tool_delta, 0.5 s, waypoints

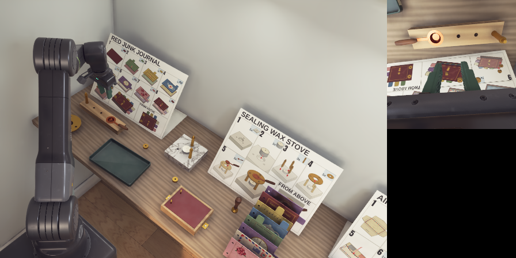R -233 1072 1141, 9 99 11, -79 0 61, 32. Base. Camera 1218, 9 73 67, 99 -12 0

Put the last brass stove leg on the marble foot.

R517605516496496479500 B500500500
